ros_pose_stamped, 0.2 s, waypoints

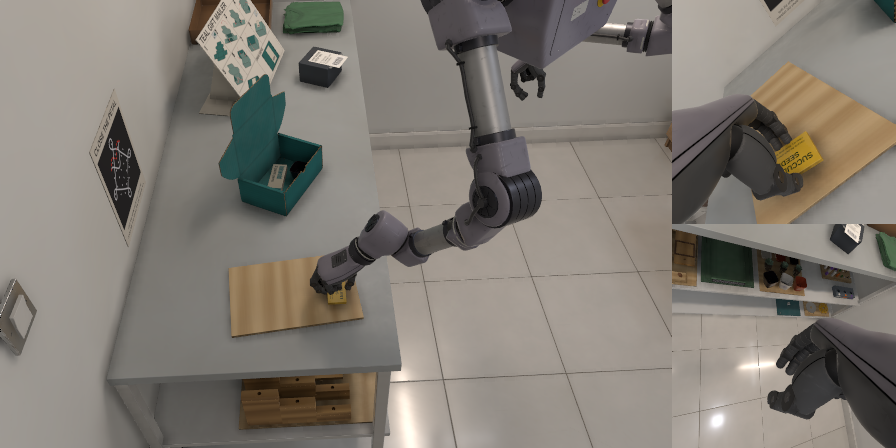R 123 -319 199, -42 -7 -90, 89 16 -43, 31, tips 15 24 124, 23 70 125, 5 69 125, -11 40 66, -27 38 59. L 126 435 31, 1 1 -100, -67 -75 -1, 39, tips 15 -16 124, 23 -70 125, 5 -70 125, -12 -42 56, -28 -39 51. Base. Camera -487 1005 1110, 50 -48 -72, -70 -72 -2
right_pose: {position: {x: 0.1229, y: -0.3195, z: 0.1992}, orientation: {x: -0.627, y: -0.748, z: 0.167, w: 0.140}}
right_gripper: {position: 0.0308}
right_thumb: {thumb_x: 0.0149, thumb_y: 0.0240, thumb_z: 0.1243}
right_index: {index_x: 0.0226, index_y: 0.0701, index_z: 0.1250}
right_middle: {middle_x: 0.0050, middle_y: 0.0694, middle_z: 0.1246}
right_ring: {ring_x: -0.0113, ring_y: 0.0401, ring_z: 0.0659}
right_little: {little_x: -0.0271, little_y: 0.0377, little_z: 0.0594}
left_pose: {position: {x: 0.1256, y: 0.4347, z: 0.0307}, orientation: {x: -0.934, y: 0.357, z: -0.003, w: 0.004}}
left_gripper: {position: 0.0386}
left_thumb: {thumb_x: 0.0149, thumb_y: -0.0162, thumb_z: 0.1242}
left_index: {index_x: 0.0225, index_y: -0.0698, index_z: 0.1251}
left_middle: {middle_x: 0.0050, middle_y: -0.0698, middle_z: 0.1249}
left_ring: {ring_x: -0.0117, ring_y: -0.0425, ring_z: 0.0557}
left_little: {little_x: -0.0276, little_y: -0.0395, little_z: 0.0512}
base: {forward: 0.0000, left: 0.0000, turn_left: 0.000}

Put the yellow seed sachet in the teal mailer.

right_pose: {position: {x: 0.1227, y: -0.3198, z: 0.1993}, orientation: {x: -0.627, y: -0.749, z: 0.164, w: 0.141}}
right_gripper: {position: 0.0306}
right_thumb: {thumb_x: 0.0141, thumb_y: 0.0225, thumb_z: 0.1238}
right_index: {index_x: 0.0225, index_y: 0.0698, index_z: 0.1250}
right_middle: {middle_x: 0.0050, middle_y: 0.0693, middle_z: 0.1243}
right_ring: {ring_x: -0.0115, ring_y: 0.0400, ring_z: 0.0660}
right_little: {little_x: -0.0272, little_y: 0.0379, little_z: 0.0593}
left_pose: {position: {x: 0.1257, y: 0.4358, z: 0.0614}, orientation: {x: -0.934, y: 0.357, z: -0.003, w: 0.006}}
left_gripper: {position: 0.0241}
left_thumb: {thumb_x: 0.0157, thumb_y: -0.0283, thumb_z: 0.1229}
left_index: {index_x: 0.0226, index_y: -0.0657, index_z: 0.1242}
left_middle: {middle_x: 0.0050, middle_y: -0.0661, middle_z: 0.1236}
left_ring: {ring_x: -0.0115, ring_y: -0.0417, ring_z: 0.0561}
left_little: {little_x: -0.0273, little_y: -0.0392, little_z: 0.0518}
base: {forward: 0.0003, left: 0.0002, turn_left: 0.000}
